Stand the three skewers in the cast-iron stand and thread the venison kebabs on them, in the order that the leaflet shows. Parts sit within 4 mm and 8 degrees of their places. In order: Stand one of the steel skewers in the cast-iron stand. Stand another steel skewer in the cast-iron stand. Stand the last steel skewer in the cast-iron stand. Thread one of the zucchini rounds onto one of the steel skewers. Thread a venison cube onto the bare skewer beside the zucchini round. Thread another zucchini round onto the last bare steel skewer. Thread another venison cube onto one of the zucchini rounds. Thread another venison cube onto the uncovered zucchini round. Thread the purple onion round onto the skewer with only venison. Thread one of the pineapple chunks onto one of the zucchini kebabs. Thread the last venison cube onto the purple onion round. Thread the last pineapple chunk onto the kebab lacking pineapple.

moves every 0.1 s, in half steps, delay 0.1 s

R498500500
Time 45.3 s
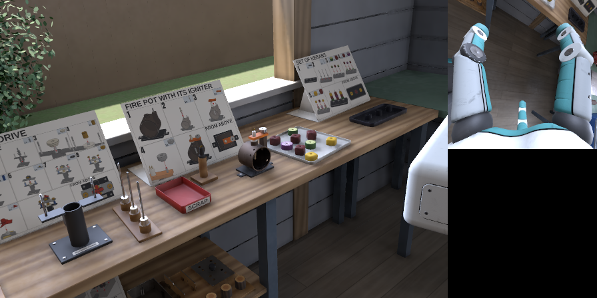C523 R647592459478570568598515515158t500410647i585472647m553573647r447573647l415472647e640449405

B502498500
B508494500
B516488500
B524482500
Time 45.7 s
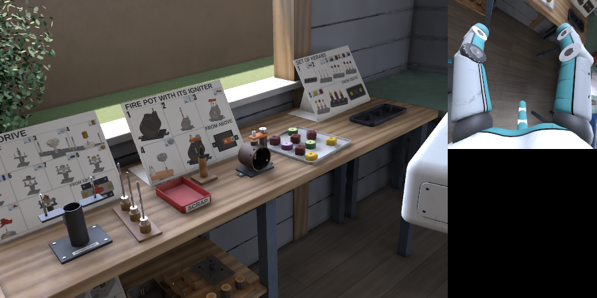C523 R646592461478570568598515515158t500410647i585472647m553573647r447573647l415472647e640449406

B531476500
B537472500
B542468500
B546464500
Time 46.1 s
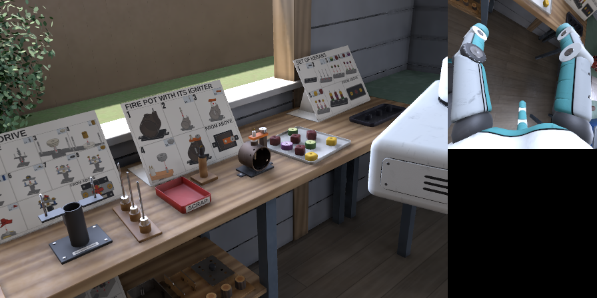C523 R641592479478570568598515515158t500410647i585472647m553573647r447573647l415472647e636449422

B550461500
B552460500
B553459500
B553459500
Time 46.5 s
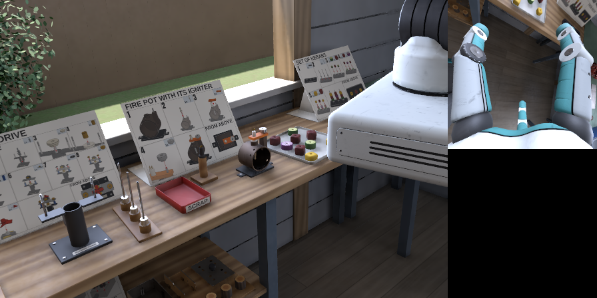C523 R634593507478570568598515515158t500410647i585472647m553573647r447573647l415472647e629449449

B552461500
B549463500
B545465500
B540469500
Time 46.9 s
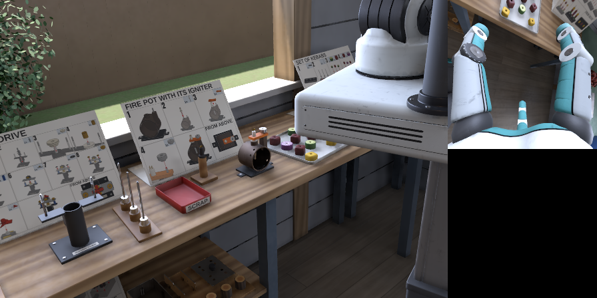C523 R627593534478570568598515515158t500410647i585472647m553573647r447573647l415472647e621449477

B535474500
B528478500
B521484500
B513490500
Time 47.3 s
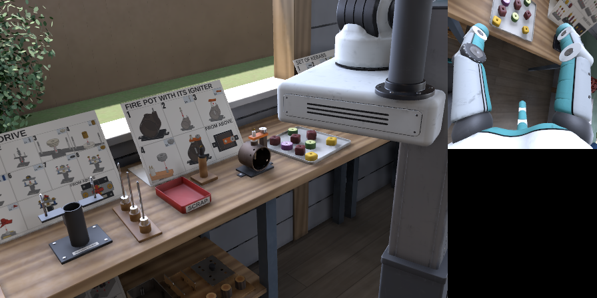C523 R622593552479570568598515515158t500410647i585472647m553573647r447573647l415472647e616449496

B506496500
hold
hold
hold
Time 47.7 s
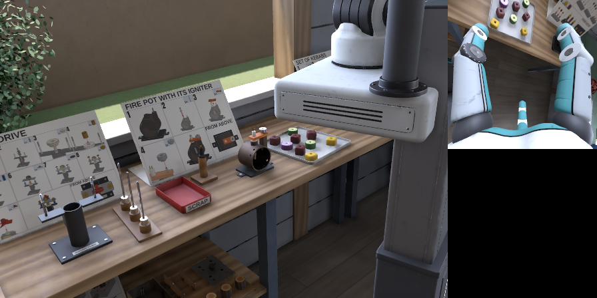C523 R621592554478570568598515515158t500410647i585472647m553573647r447573647l415472647e615449500

hold
hold
R478492524500490498500t500503500i497501500m498498500r502498500l503501500
R455484549501480494500t500506500i494502500m496495500r504495500l506502500
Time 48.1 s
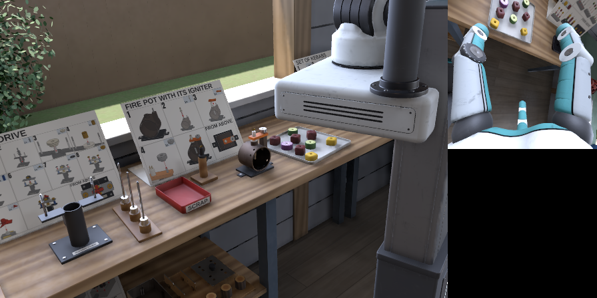C523 R621592555478570568598515516158t500410647i585472647m553573647r447573647l415472647e615449500

R433480571503472492500t500509500i491503500m495492500r505492500l509503500
R416474581503466490500t500510500i490503500m494492500r506492500l510503500
R404472580503464490500t500509500i490503500m494491500r506491500l510503500
R399472573505466491500t500507500i490503500m494491500r506491500l510503500
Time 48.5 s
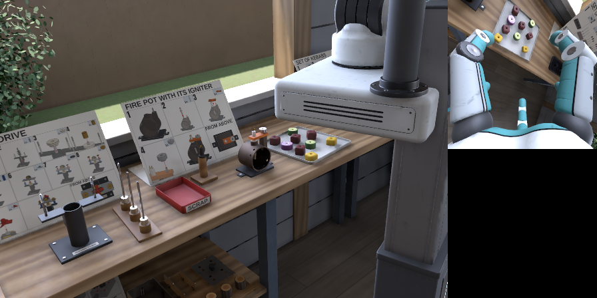C523 R605588571468571562592508538141t500422647i574476647m546563647r454563647l426476647e605447507

R394470565505466493500t500505500i490503500m494491500r506491500l510503500
R389468557505466493500t500505500i490504500m494491500r506491500l510504500
R384470548507466491500t500506500i490504500m493491500r507491500l510504500
R381470538507468493500t500508500i490504500m493491500r507491500l510504500
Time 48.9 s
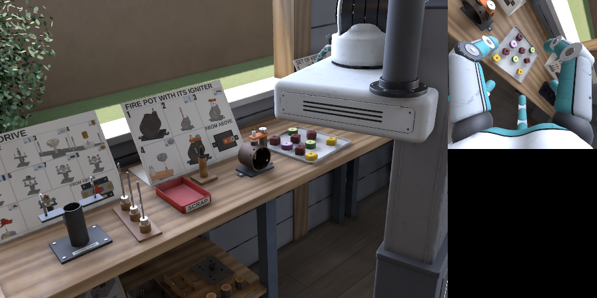C523 R581582585457572555580501561118t500429647i562480647m539553647r461553647l438480647e591444511

R378468528505468493500t500508500i489503500m493491500r507491500l511503500
R378468522505468493500t500509500i489503500m493491500r507491500l511503500
R379468514508470495500t500509500i489503500m493491500r507491500l511503500
R378470504506470495500t500509500i489504500m493491500r507491500l511504500
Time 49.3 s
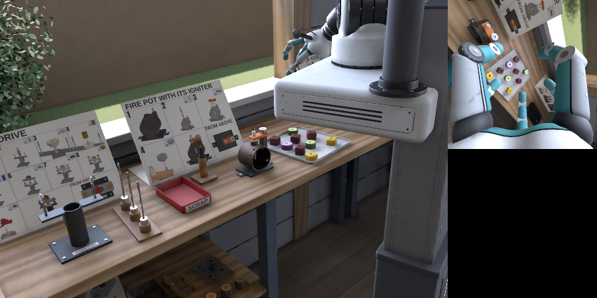C523 R554575591450572547563493578094t500439647i550484647m531542647r469542647l450484647e579442511

R377468496506470495500t500509500i489504500m493490500r507490500l511504500
R378468488508470497500t500509500i488504500m493490500r507490500l512504500
R379470478508470497500t500510500i488504500m493490500r507490500l512504500
R381468472506472497500t500511500i488504500m493490500r507490500l512504500
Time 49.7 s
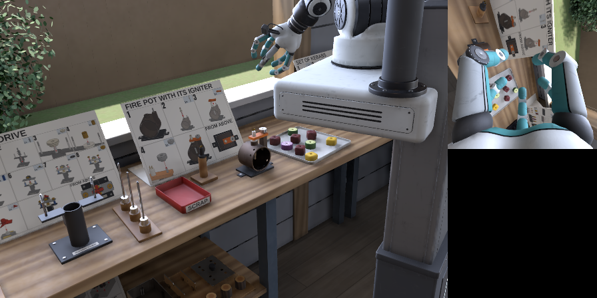C523 R526569590443573538543487589068t500451647i537488647m522531647r478531647l463488647e570440507

R384468465506472497500t500511499i489504499m493490499r507490499l511504499
R385468459506472497500t500511499i489503499m493490499r507490499l511503499
R389468451506472497500t500511500i494502500m496495500r504495500l506502500
R392468445506472497500t500511500i495501500m497496500r503496500l505501500
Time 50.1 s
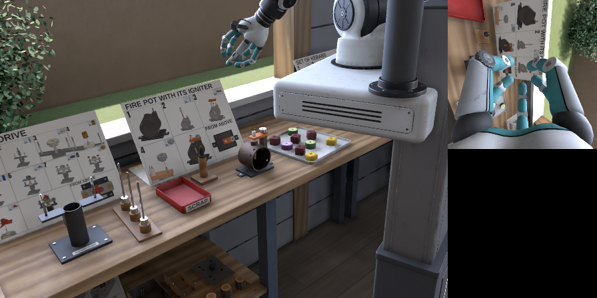C523 R500562581438573529523482596040t500465646i524492647m514520647r486520647l476492647e563439502

R397466436506472497500t500511500i496501500m498497500r502497500l504501500
R401466432508472497500t500506499i498501499m499498499r501498499l502501499
R404468425508474499500t500506497i488504495m493490495r507490495l512504495
R410468421506474499500t500501500i499500500m499499500r500499500l501500500
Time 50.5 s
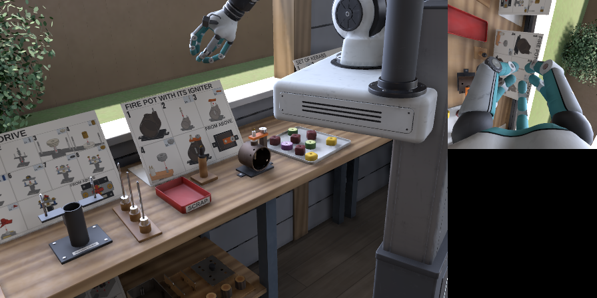C523 R476555567435574520503476597027t500476646i520494646m512516646r488516646l480494646e558438496

R415466414506472499500t500503501m501501501r499501501
R419466410506474499500t500501502
R424466405506474499500t500501499i498501499m499498499r502498499l502501499
R432468402506474499500t500501500i501500500m501501500r500501500l499500500
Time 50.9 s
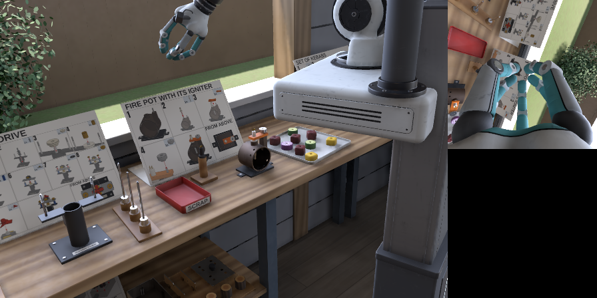C523 R456548547433574511483471594024t500479647i518494646m511515646r489515646l482494646e557437489

R438466400506474499500
R444466399504474500500t500501501m501502501
R457472416504478500500
R470480439502484500500
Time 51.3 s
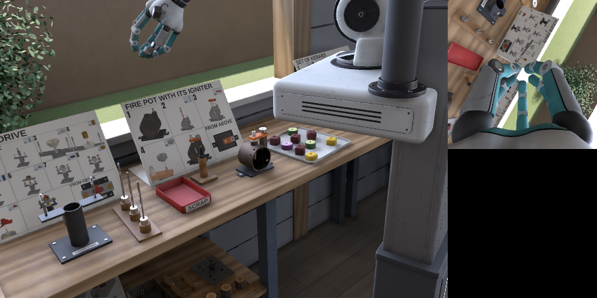C523 R442542525433574501465467588023t500480647i519494646m512516646r489516646l481494646e556436484

R487488467
hold
hold
hold
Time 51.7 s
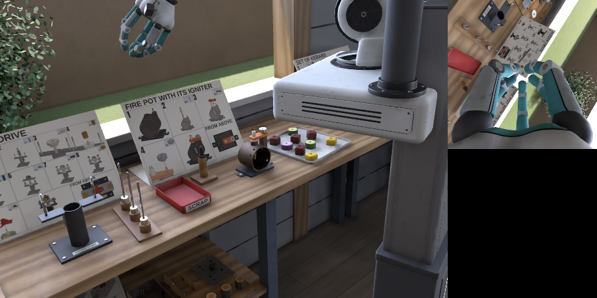C523 R439540519433575499461467586024t500480647i519494646m512516647r489516646l481494646e556436482

R502498500
hold
R504500502
R504508502e500510500
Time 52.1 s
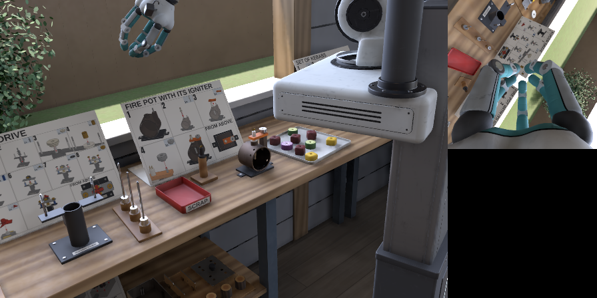C523 R439540519433574498461467586024t500480647i519494646m512516647r489516646l481494646e556436482

R504520502e502524500
R504530502e502534500
R504538502e500538500
R504548500e494542503
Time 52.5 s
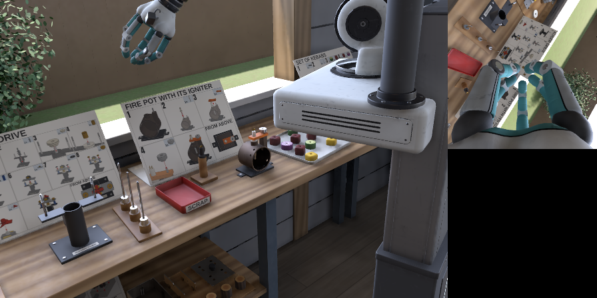C523 R439546519433574498461467586024t500480647i519494646m512516647r489516646l481494646e556440482

R504548500e496542502
R502542502e498542500
R504540502e500542500
R504540500e500542500
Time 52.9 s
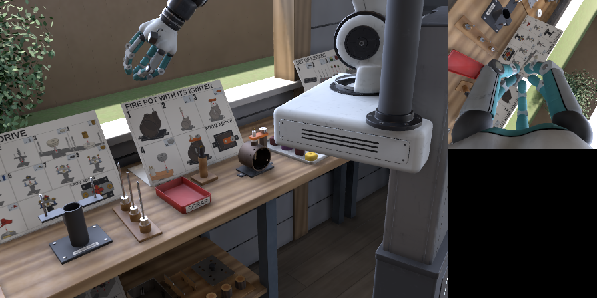C523 R439556519433574498461467586024t500480647i519494646m512516647r489516646l481494646e555450483

R504540500e500542500
R504538502e502540500
R504538502e500540500
R504538502e500540500
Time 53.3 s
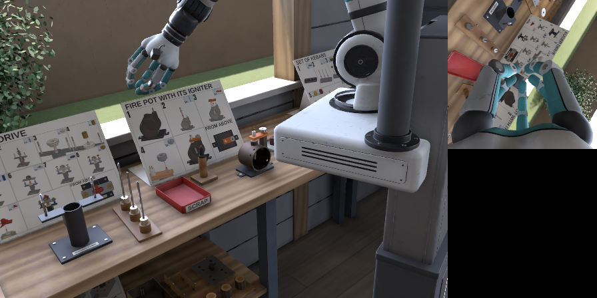C523 R439565519433574498461467586024t500480647i519494646m512516647r489516646l481494646e555459483

R502538500e500540500
R502538500e500540500
R504536502e502540500
R504536502e502540500
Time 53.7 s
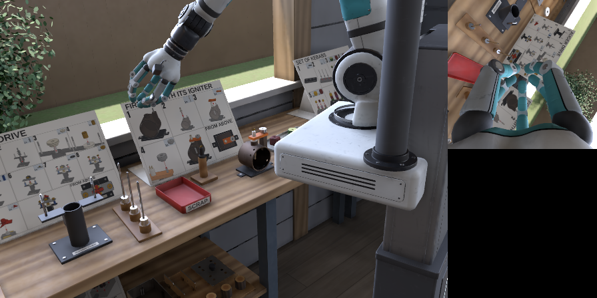C523 R439575519433574498461467586024t500480647i519494646m512516647r489516646l481494646e555468483

R504538500e500540500
R504538500e500540500
R504536502e502540500
R502530502e506540497
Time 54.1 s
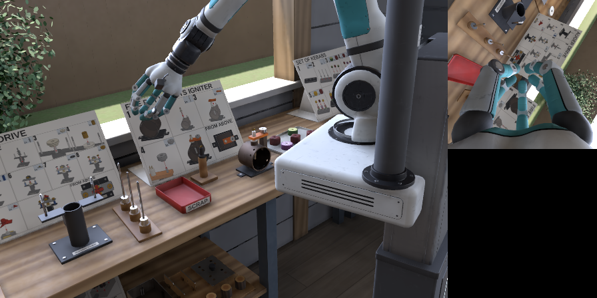C523 R439583519433575498461467586024t500480647i519494646m512516647r489516646l481494646e555477483

R502520500e506532497
R504508500e504516498
hold
hold
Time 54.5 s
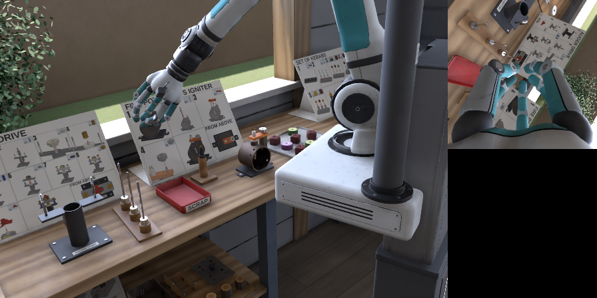C523 R439587519433574498461467586024t500480647i519494646m512516647r489516646l481494646e556483482

hold
hold
R485496508516496496500
R465494514530494495500
R457502514534492495500
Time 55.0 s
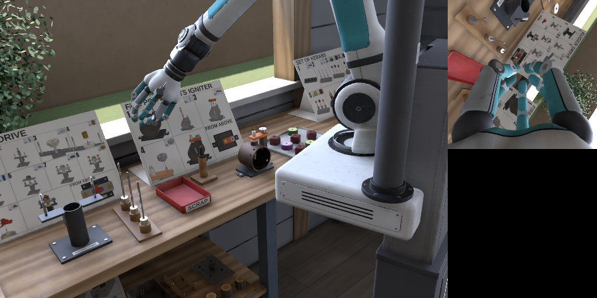C523 R436587520435576503459461582024t500480647i519494646m512516647r489516646l481494646e555483482

R459514516532492495500
R459522516529490493500
R459528514527484487500
R459536516526480483500
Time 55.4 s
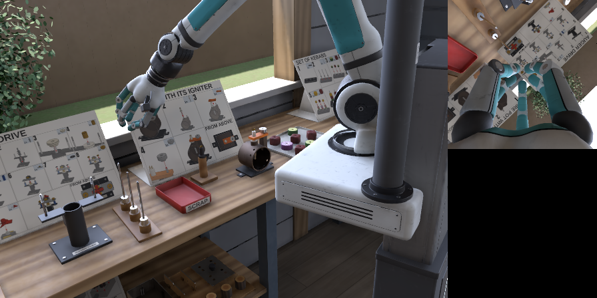C523 R427591523438577516450446568024t500480647i519494646m512516647r489516646l481494646e547486484

R460552518525474485500
R460566518521468488500
R467560515512470479500
R481544510501478468500
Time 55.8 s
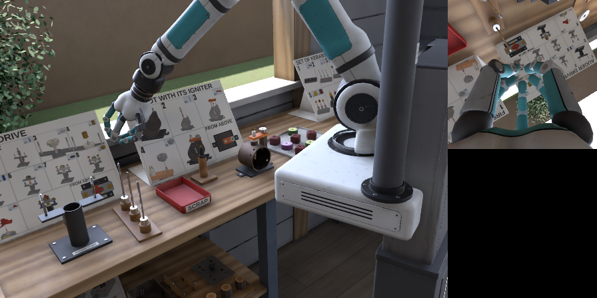C523 R417604527445582517431444546024t500480647i519494646m512516647r489516646l481494646e532492488

R490532505496484460500
R492528503494488456500
R492526503492488457500
R494528505490488457500
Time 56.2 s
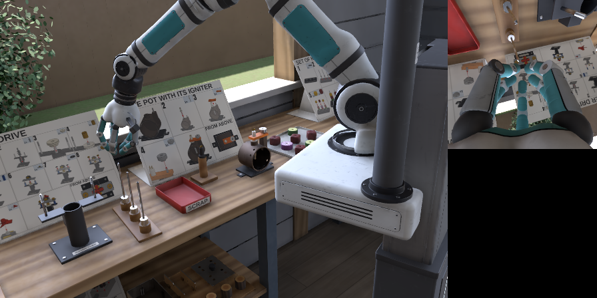C523 R415612528471595508412470538024t500480647i519494646m512516647r489516646l481494646e519501493

R498526502490490461500
R500522502491492467500
R502510500494496479500
hold
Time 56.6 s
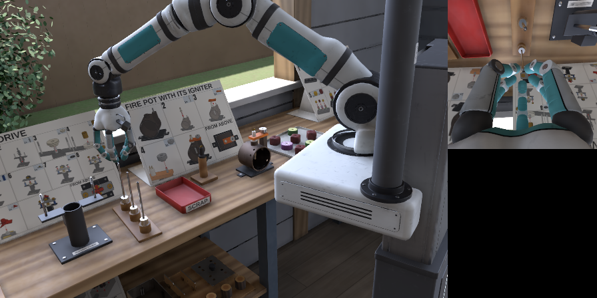C523 R414617528498600500405498532024t500480647i519494646m512516647r489516646l481494646e506515497

R504498500
hold
hold
hold
hold
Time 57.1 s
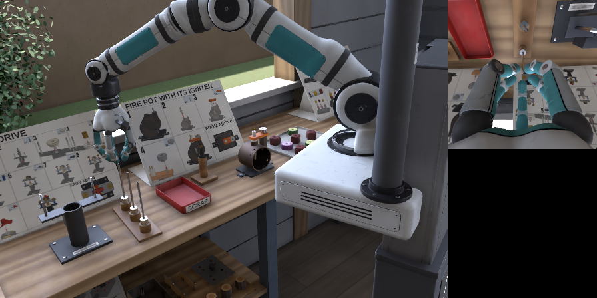C523 R414618528500600500405500532024t500480647i519494646m512516647r489516646l481494646e505518497

R504496502
hold
R504496500
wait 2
R500522500
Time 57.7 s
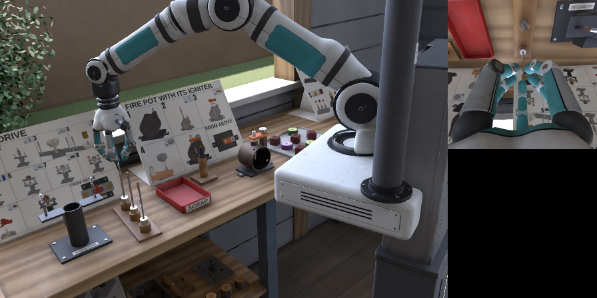C523 R414617528499600500405500532024t500480647i519494646m512516647r489516646l481494646e505517497

R498546500t500502500i499500500m499499500r500499500l501500500
R500558500t500505500i496501500m497496500r502497500l504501500
R502556500t500503499i497501499m498497499r502498499l503501499
R504550500t500510494i486505492m491487491r509488492l514505492
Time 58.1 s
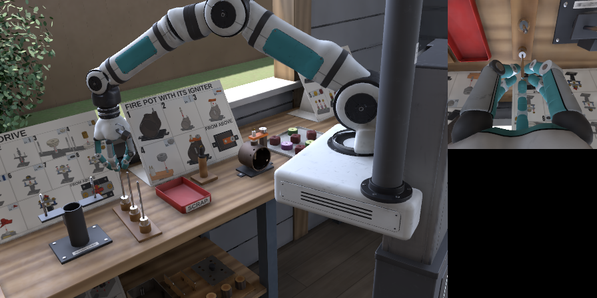C523 R414626528500600500405500532021t500482647i518494646m511515647r489515646l482494646e502521498

R504538500t500501500i499501500m499499500r501499500l501501500
R502524500t500504499i495502498m496495498r503495498l505502498
R502512500t500504498i495502497m496495497r503496497l505502497
Rt500498501i503499502m502502502r498502502l497499502
